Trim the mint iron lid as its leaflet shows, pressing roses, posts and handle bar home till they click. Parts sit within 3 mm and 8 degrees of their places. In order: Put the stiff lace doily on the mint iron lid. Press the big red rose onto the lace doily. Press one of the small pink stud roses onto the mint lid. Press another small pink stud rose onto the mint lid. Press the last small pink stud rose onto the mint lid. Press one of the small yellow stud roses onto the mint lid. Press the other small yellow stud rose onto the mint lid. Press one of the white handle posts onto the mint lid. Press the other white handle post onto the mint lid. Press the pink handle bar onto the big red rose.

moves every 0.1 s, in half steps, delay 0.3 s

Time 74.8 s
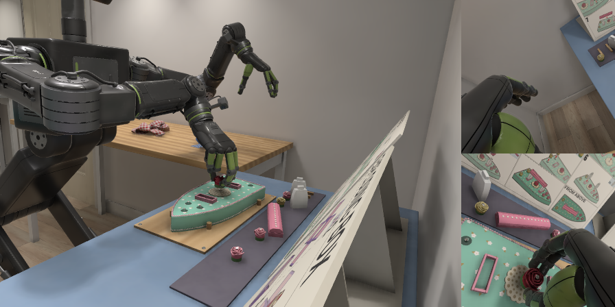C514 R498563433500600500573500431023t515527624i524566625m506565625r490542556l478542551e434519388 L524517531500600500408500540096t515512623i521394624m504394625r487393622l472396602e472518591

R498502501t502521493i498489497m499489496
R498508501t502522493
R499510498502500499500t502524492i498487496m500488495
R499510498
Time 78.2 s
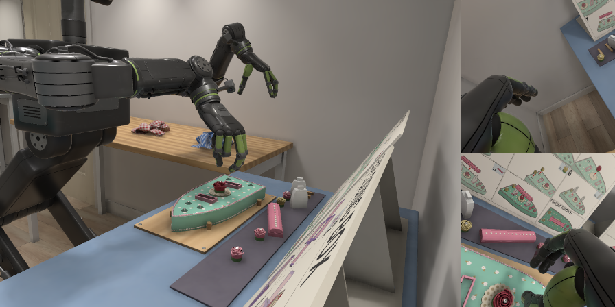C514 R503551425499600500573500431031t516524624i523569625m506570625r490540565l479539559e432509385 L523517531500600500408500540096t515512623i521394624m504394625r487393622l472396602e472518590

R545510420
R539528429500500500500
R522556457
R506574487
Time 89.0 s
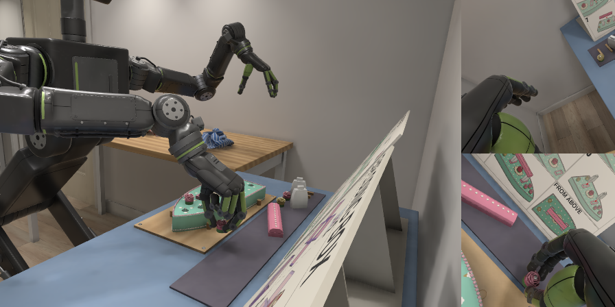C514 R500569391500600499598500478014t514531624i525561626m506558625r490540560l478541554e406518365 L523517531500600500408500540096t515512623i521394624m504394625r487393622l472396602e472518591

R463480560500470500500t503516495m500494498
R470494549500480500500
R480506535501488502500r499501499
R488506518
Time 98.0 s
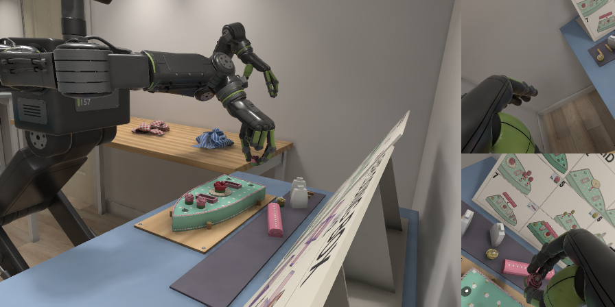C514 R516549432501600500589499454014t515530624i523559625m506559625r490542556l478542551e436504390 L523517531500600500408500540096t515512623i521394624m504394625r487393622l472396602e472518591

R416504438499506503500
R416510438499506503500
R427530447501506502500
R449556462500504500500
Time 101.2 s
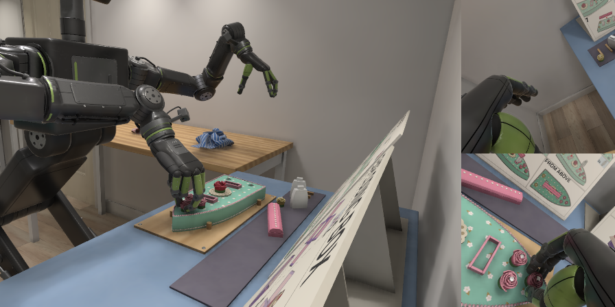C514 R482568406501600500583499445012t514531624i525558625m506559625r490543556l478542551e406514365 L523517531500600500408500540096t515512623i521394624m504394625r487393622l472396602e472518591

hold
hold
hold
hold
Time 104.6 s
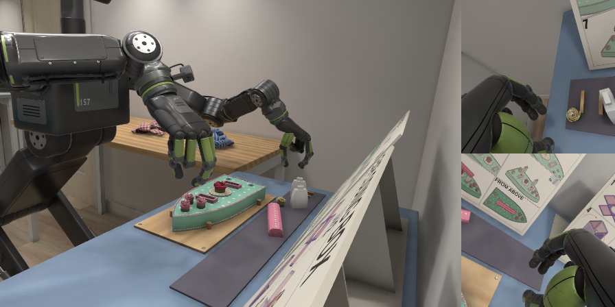C514 R486544381500600501583501445029t515525624i524569626m507569625r490540566l479539559e396504361 L552565475499600501400499491031t515476624i523431625m507430625r490460566l478461559e488537537

R499500503
hold
L499498503
hold
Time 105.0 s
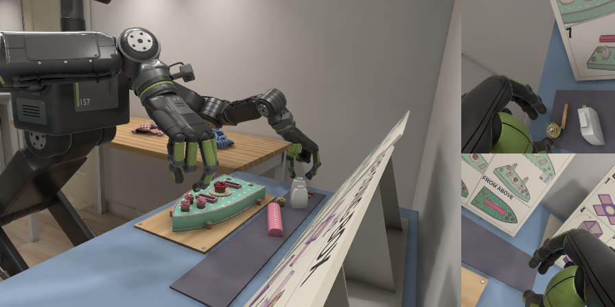C514 R487545376500600500583500445029t515525624i524569626m507569625r490540566l479539559e395504360 L555569469500600501401500489032t515476624i523430625m507430625r491460566l478461559e488536529

hold
R499498506 L499496503
hold
hold
hold
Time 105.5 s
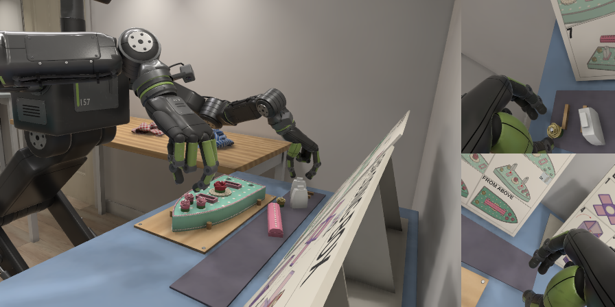C514 R487545376500600500583500445029t515525624i524569626m507569625r490540566l479539559e395504360 L555569469500600501401500489032t515476624i523430625m507430625r491460566l478461559e488537529

L497510502
L498522504497498499500
L498528504
L499528503t500496500i500505500m500505500e497506502
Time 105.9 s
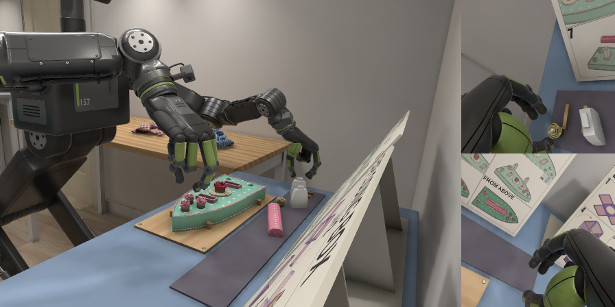C514 R487545376500600500583500445029t515525624i524569626m507569625r490540566l479539559e395504360 L555569469500600501401500489032t515476624i523430625m507430625r491460566l478461559e488536530

L498522501
L499512503t500496500i500505500m500505500
L499506503t500497500i500505500m500505500
Lt500497500i500505500m500505500
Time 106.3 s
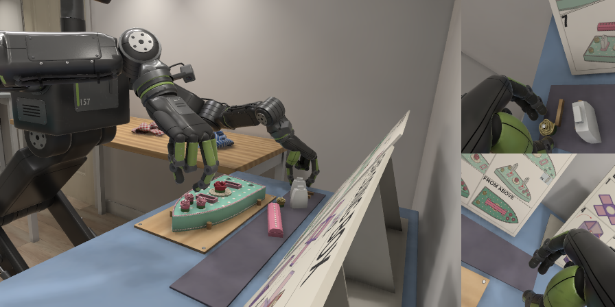C514 R487545376500600500583500445029t515525624i524569626m507569625r490540566l479539559e395504360 L555575469500600500401500488027t515475624i523433626m507432625r491460566l478461559e487539530

L498498501t500497500i500506500m500505500
Lt500501500i500501500m500505500
Lm500505500
Lt500499500i500502499m500501500
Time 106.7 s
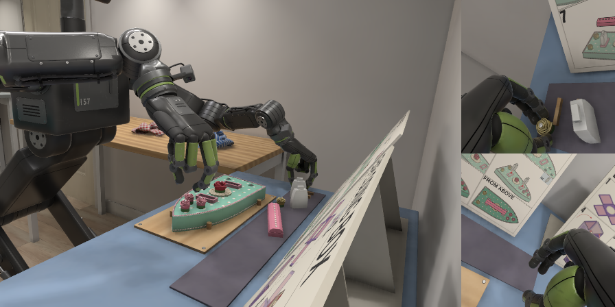C514 R487545376500600500583500445029t515525624i524569626m507569625r490540566l479539559e395504360 L555577469500600500401500488018t515472624i524438626m507439625r491460566l478461559e486539530

L497496502t501492499i499506499m500501499r499500499
L497480502t501489497i499506498m500502498r500500497l501499498
L497460502t501489497i499506498m499504498r500500497l501499497
L484442498t501488497i499507498m499505498r500500497
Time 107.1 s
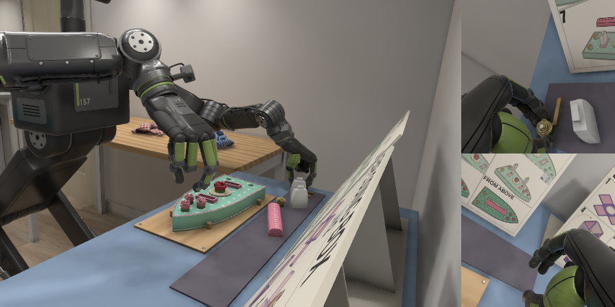C514 R487545376500600500583500445029t515525624i524569626m507569625r490540566l479539559e395504360 L555577469500600500401500488018t515473624i524439626m507442626r491460566l478461559e486539530

L463436495t501488497i499508498r500500497l501500498
L433454489t501487497m500505498r500500497l500500498
L408478484t502485496i498509497m500506497r500500497l500500498
L397492482t502483495i498510496r500500497l500500498
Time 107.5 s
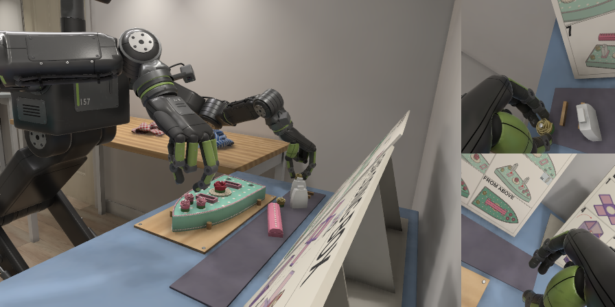C514 R487545376500600500583500445029t515525624i524569626m507569625r490540566l479539559e395504360 L552568468500600499401500488015t515471624i524440626m506442625r490460563l479460556e487537531

L394492481501500502500m500507497l500499498e492518496
L394494481r500499497l500499498
L396494480l500499498e492514484
L399492478501502502500e512472492
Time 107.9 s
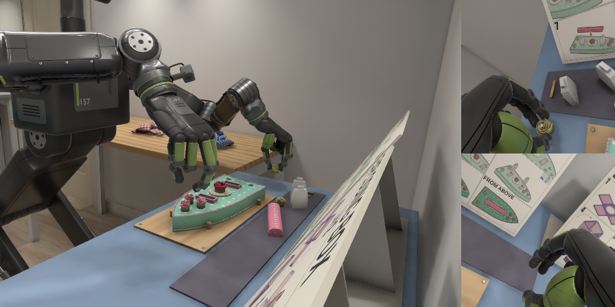C514 R487545376500600500583500445029t515525624i524569626m507569625r490540566l479539559e395504360 L533563465501600499401501488014t515470624i524440626m506442625r490460559l479460554e486540533

L407494482m499506497r499499499l500499499e530432502
L435506492e523448502
L463518498e507484496
L483514499r500498499e499500496
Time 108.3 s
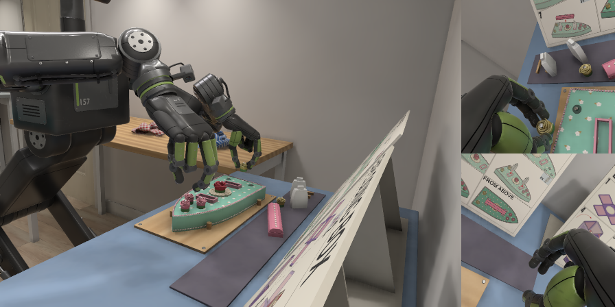C514 R487545376500600500583500445029t515525624i524569626m507569625r490540566l479539559e395504360 L510561460501600499401501489014t515470624i524440625m507442625r491459557l478459551e486540531

Le499498496
hold
hold
Lt503480493i498512496m500507497
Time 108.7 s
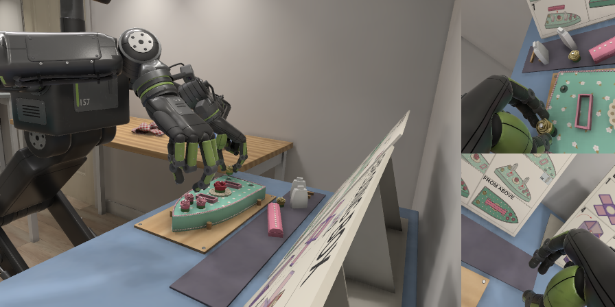C514 R487545376500600500583500445029t515525624i524569626m507569625r490540566l479539559e395504360 L503564459500600500401500489014t515470624i524440625m506443625r490458556l478458551e489534531

L498502504t504471489i497516494m500511495
L497508507t504470488i497517493m499512494
L497510507500498500500t504470488i496518493m499513494e501496502
L498508504t503478493i497515495m499509496e503492501
L499508503t503479493i497514495e502494503
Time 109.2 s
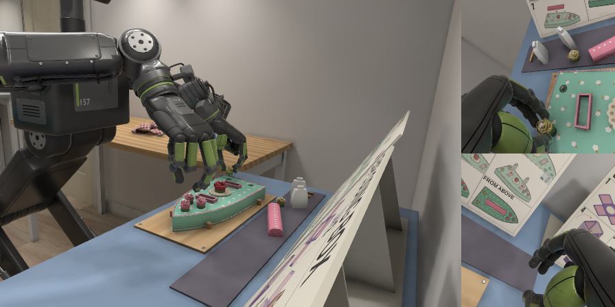C514 R487545376500600500583500445029t515525624i524569626m507569625r490540566l479539559e395504360 L503564459500600500401500489014t515470624i524440626m506442625r490457556l478458551e489534531

L499510503e502496503
L499508503e502496503
R499496503 L499508503e501498502
L498512501t504477492i497515495e499500503
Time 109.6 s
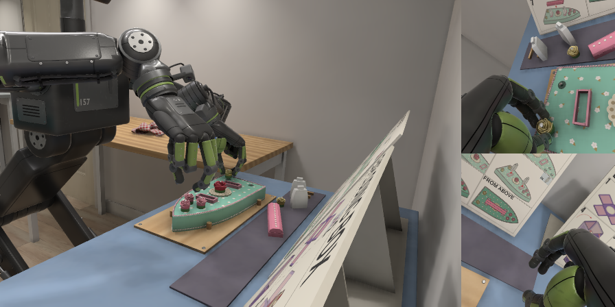C514 R487545376500600500583500445029t515525624i524569626m507569625r490540566l479539559e395504360 L503567460500600500401500488013t514470624i524440626m506443625r490457556l478458551e489533532

L498516501t504474490i497516494m500510495e499500503
L499520503t505471489i496518493m500511495e501500504
L498524504t505470487m500512494e499502503
L497526502t505470488i497517494m499513494e499504503
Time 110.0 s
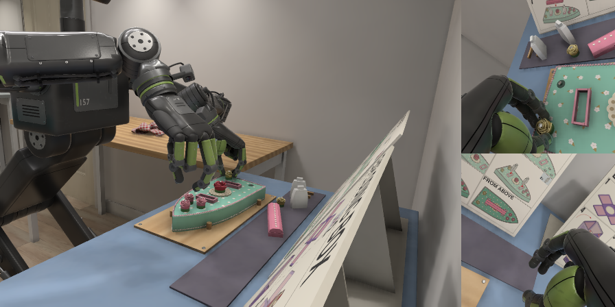C514 R487545376500600500583500445029t515525624i524569626m507569625r490540566l479539559e395504360 L503568460501600500401500488013t514470624i524440626m506443625r490457556l478458551e489532533

L499498503e499502498
L499498503
L500502500500500500500
hold
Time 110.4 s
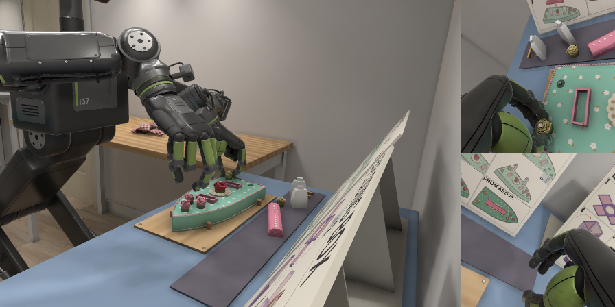C514 R487545376500600500583500445029t515525624i524569626m507569625r490540566l479539559e395504360 L503568460501600499401501488013t513470624i523441626m506443624r490457556l478458551e490531533

hold
Lt504470488i496518492m501509495
L497502502t502484496i498509497m501505498
L497500502t500499500i499500500m499500500e503492501
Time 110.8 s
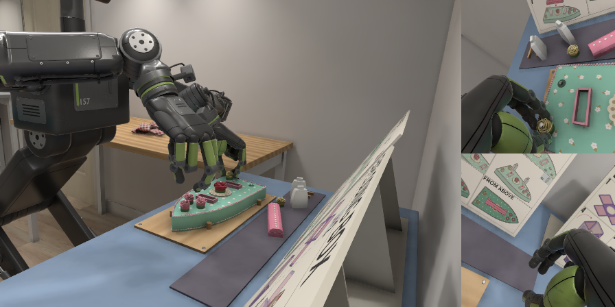C514 R487545376500600500583500445029t515525624i524569626m507569625r490540566l479539559e395504360 L503568460501600500401500487011t514469624i525440626m504446624r490457556l478458551e490531533

L496498501501502502500t500502500i499498500m499498500e505484497
Lt500504500i500496500m499496500e506484501
L497496502t500508499i500490499m500489500r500501502l500501501
Lt501506500m501487501r500504503l501503503e504484499
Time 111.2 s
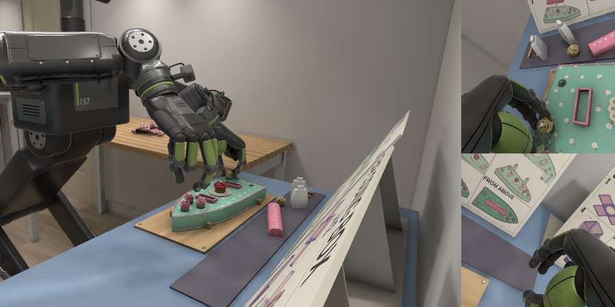C514 R487545376500600500583500445029t515525624i524569626m507569625r490540566l479539559e395504360 L503568460501600500401501487013t514470624i525440626m505445625r490457556l478458551e490531533

L499484503t501501500i499495499r500501505l501502505e507472500
L499468503i499500500m502497501r500501504l500501503e510458501
L503446498498498501500t500499500i499501500m501499500r500499505l500500502e512438497
L508426495500494500500l500500502e512412490
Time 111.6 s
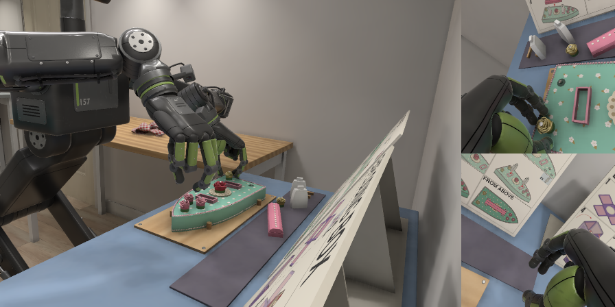C514 R487545376500600500583500445029t515525624i524569626m507569625r490540566l479539559e395504360 L503568460500600500401500488029t514477624i525431626m504435625r490459557l478460552e491527533

L530432483500486500500r500499503e507406474
L561462462501476502500r500500502e496422450
L581486449501468502500l501500502e489452428
L584494450500466500500r500501501e483480420
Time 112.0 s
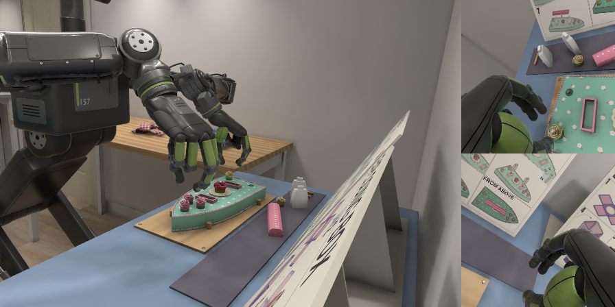C514 R487545376500600500583500445029t515525624i524569626m507569625r490540566l479539559e395504360 L504557459500600500401500486030t515476624i524430625m506431625r490459563l478461556e493514532

L577498454499466498500r500501501e478498416
L569502459499470498500l500500501e473506415
L564502463499474498500
L552526470499476498500
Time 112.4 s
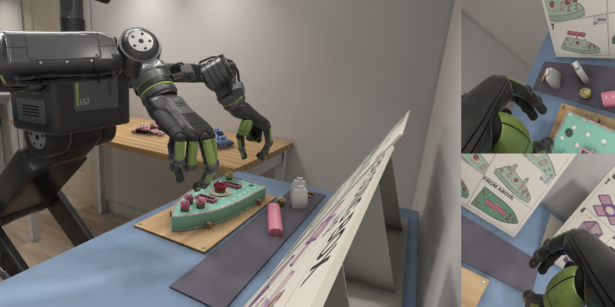C514 R487545376500600500583500445029t515525624i524569626m507569625r490540566l479539559e395504360 L520552449499600501406499465031t515476624i524430625m506430625r490459565l479461558e491502518

L536554479499478498500
L519562490500486500500
L504550499
L498530504
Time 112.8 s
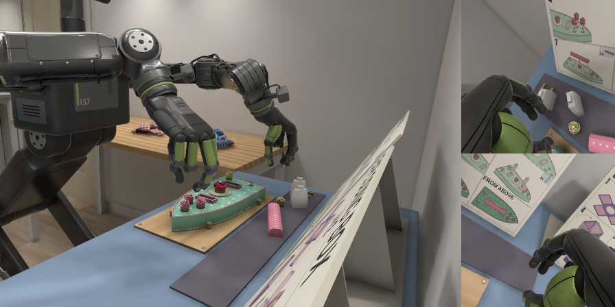C514 R487545376500600500583500445029t515525624i524569626m507569625r490540566l479539559e395504360 L534554440499600500416499446031t515476624i524430625m506430625r490460566l479461559e484504499

L499510506
hold
hold
hold
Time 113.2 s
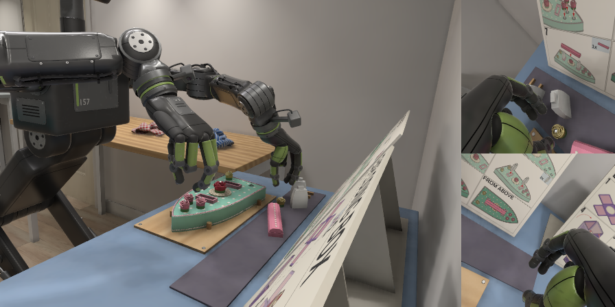C514 R487545376500600500583500445029t515525624i524569626m507569625r490540566l479539559e395504360 L536565439498600500419499441031t515476624i524430625m506430625r490460566l479461559e480510492

hold
hold
L496498505
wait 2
L498514504501498497500
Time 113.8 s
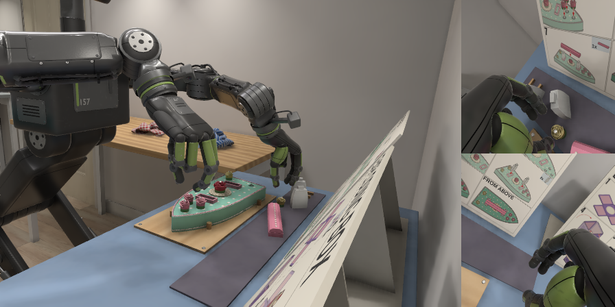C514 R487545376500600500583500445029t515525624i524569626m507569625r490540566l479539559e395504360 L537565439499600500419499441031t515476624i524430625m506430625r490460566l479461559e480510492

L498532504
L496544505
L499544506499500498500t500496500i500505500m500505500
L499536506
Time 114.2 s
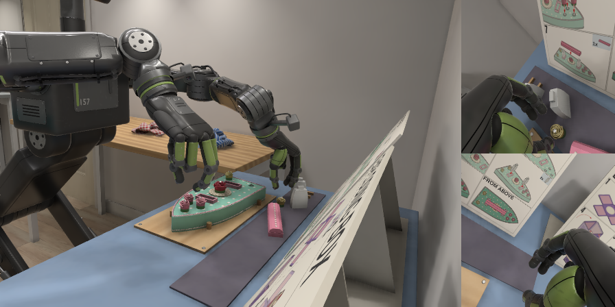C514 R487545376500600500583500445029t515525624i524569626m507569625r490540566l479539559e395504360 L536567439500600500420500440031t515476624i524430625m506430625r490460566l479461559e480511493

L498520504i500505500
Lt500497500i500506500m500505500
Lt500497500i500505500
L499498503t500497500i500506500m500505500
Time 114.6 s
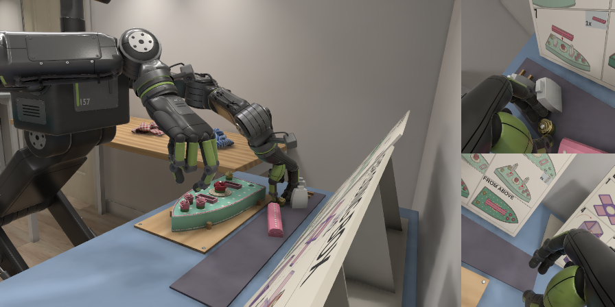C514 R487545376500600500583500445029t515525624i524569626m507569625r490540566l479539559e395504360 L536576439500600500420500440023t515473624i524435626m506435625r490460566l479461559e479517492

Lt500501500i500501499m500505500
Lm500505500
L497498502m500505500
L497496502t501495499i499502499m500501499
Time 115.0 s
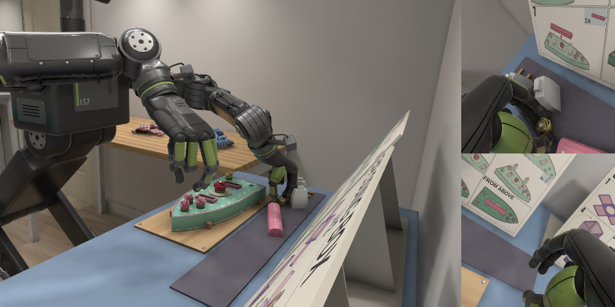C514 R487545376500600500583500445029t515525624i524569626m507569625r490540566l479539559e395504360 L536577439500600500420500440017t515472624i524439626m506440625r490460566l479461559e479517492

L497482502t501489498i499505499m500502498r500500498l500500499
L496468505t501488497i499505499m500502498r500500497l501500497
L484456513500508500500t500488497i499506499m500504498
L470452520500516500500i499507498m500505498r500500497l501499497
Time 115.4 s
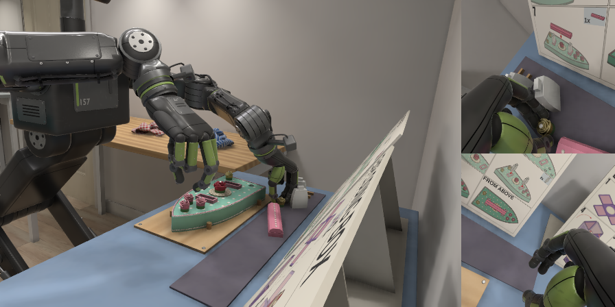C514 R487545376500600500583500445029t515525624i524569626m507569625r490540566l479539559e395504360 L536577439500600500420500440017t515472624i524439625m506443625r490460566l479461559e479517492

L457456526500524500500i499508498r500500497
L448468530498530501500t501487496i498509497m500506497l500500498e536480577
L443474533498532501500t502485496i498509497m500507497r500500497l500500498e530480571
L442478536501530502500t502484495i498509497l500500498e522484569
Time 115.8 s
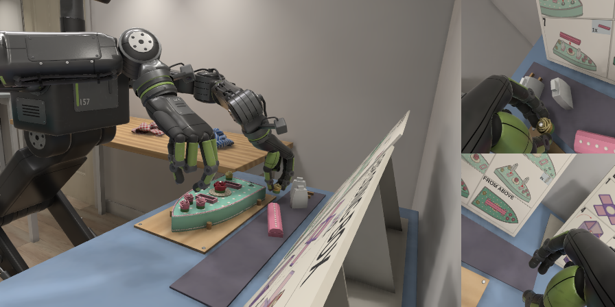C514 R487545376500600500583500445029t515525624i524569626m507569625r490540566l479539559e395504360 L532568442501600500415501447014t515470624i524439625m506443625r490460562l479460556e484513500

L454492528501522502500r500499497l500499498e513494549
L470506517499512503500l500499498
L484512508t501486496m499505497
L495504503501502502500t501490497i499507497m499504498r499499498l500499499
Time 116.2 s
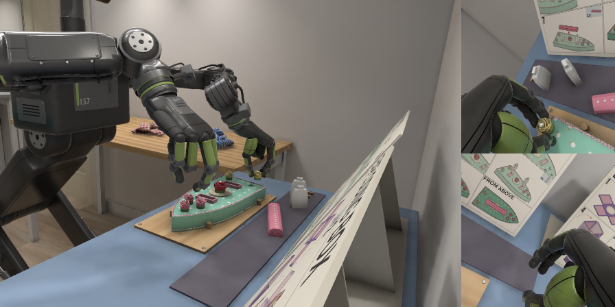C514 R487545376500600500583500445029t515525624i524569626m507569625r490540566l479539559e395504360 L520563449501600500405501467014t515470624i524439625m507443625r490460559l479460553e491509517

Li499507498l500499499
Lr499499499
Lm500503499r500498499
hold
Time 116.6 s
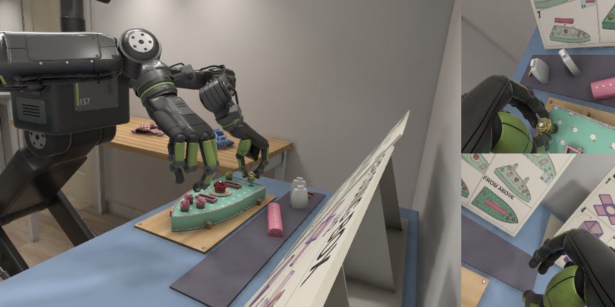C514 R487545376500600500583500445029t515525624i524569626m507569625r490540566l479539559e395504360 L517565450500600500404500471014t515470624i524439625m506443624r490459557l478459551e492509520

hold
L501498502
hold
hold
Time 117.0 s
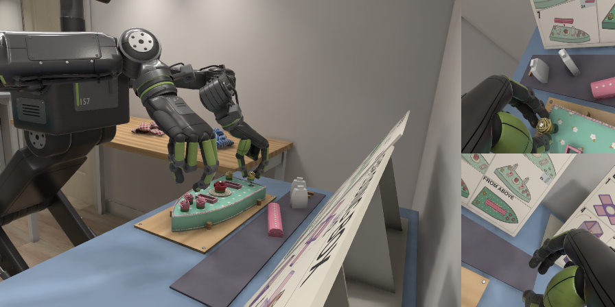C514 R487545376500600500583500445029t515525624i524569626m507569625r490540566l479539559e395504360 L517564450500600500404500471014t515470624i524439626m506443625r490457556l478458551e492509520

Lt501488497i499508497m500504498
L499502503499500498500t501482495i498511496m500507497
L501506502t502480493i498512495m500508496
L501508502t502479493i497512495m500509496
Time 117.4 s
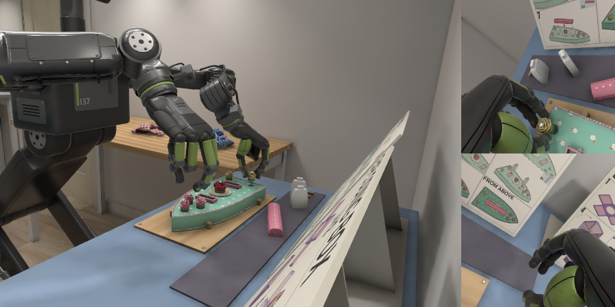C514 R487545376500600500583500445029t515525624i524569626m507569625r490540566l479539559e395504360 L518564450500600500404500471014t515470624i524439626m506443625r490457556l478458551e492509520

L498508501
L499510503i498513496
L499510503
L499510503
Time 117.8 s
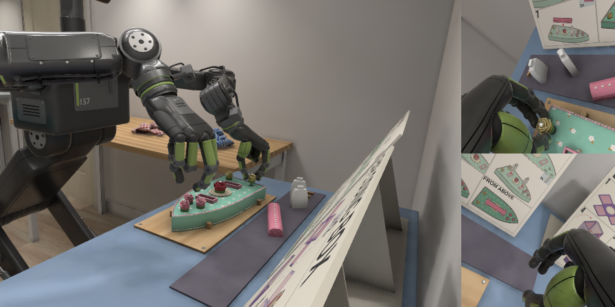C514 R487545376500600500583500445029t515525624i524569626m507569625r490540566l479539559e395504360 L518566450500600500404500471013t514469624i524440625m506443625r490457556l478458551e492510520

L499508503
L499512503t503478492m499509496
L499516503t504475491i496514494m499510495
L498520501t505472490i496515494m499512495
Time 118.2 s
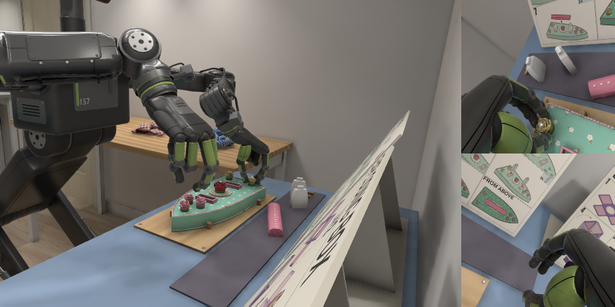C514 R487545376500600500583500445029t515525624i524569626m507569625r490540566l479539559e395504360 L518568450501600500404500471013t514470624i525441625m507443625r490457556l478458551e492512520

L499524503t505471488i496516493m499512494
L498526504t505470488i497515494m499513493
L499500503500500500500
L499498503501500502500
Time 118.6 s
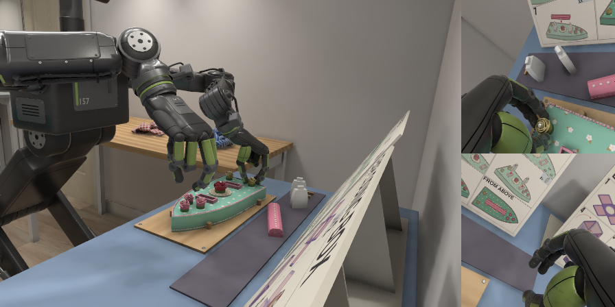C514 R487545376500600500583500445029t515525624i524569626m507569625r490540566l479539559e395504360 L518569449501600499404501471012t513470624i524441625m506444624r490457556l478458551e492512520

hold
hold
hold
hold
